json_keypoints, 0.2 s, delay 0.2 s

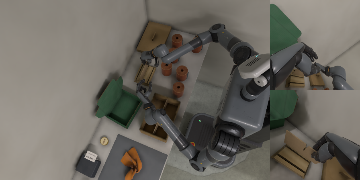R 658 -199 124, 5 3 -100, 100 5 6, 0, tips 17 38 123, 24 53 125, 6 52 124, -13 41 58. L 558 0 278, 4 -100 2, -100 -4 -6, 26, tips 17 -25 123, 25 -68 125, 6 -68 125, -13 -40 66. Base. Camera 255 445 1468, 27 -29 -92, -91 -39 -14
{"right": {"points": [651.1, -202.0, 243.7, 647.6, -199.2, 123.3, 667.6, -198.3, 124.5], "thumb": [16.6, 38.2, 123.0], "index": [24.0, 52.7, 124.9], "middle": [5.6, 52.1, 123.8], "ring": [-13.4, 41.3, 57.5]}, "left": {"points": [553.4, 120.1, 275.7, 534.6, -0.6, 277.0, 580.6, 1.0, 279.6], "thumb": [16.6, -25.4, 123.4], "index": [25.4, -68.0, 124.7], "middle": [5.6, -68.0, 124.8], "ring": [-13.1, -40.3, 66.3]}, "base": [0.0, 0.0, 0.000]}

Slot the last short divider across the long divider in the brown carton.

{"right": {"points": [645.6, -208.2, 314.9, 642.0, -194.5, 195.3, 662.0, -193.7, 196.5], "thumb": [21.8, 69.7, 106.5], "index": [22.0, 33.2, 115.9], "middle": [5.6, 37.5, 115.3], "ring": [-13.3, 41.7, 57.1]}, "left": {"points": [553.4, 120.2, 275.7, 534.6, -0.5, 276.9, 580.6, 1.2, 279.5], "thumb": [16.6, -25.0, 123.4], "index": [25.2, -68.7, 124.6], "ring": [-13.3, -40.6, 66.1]}}
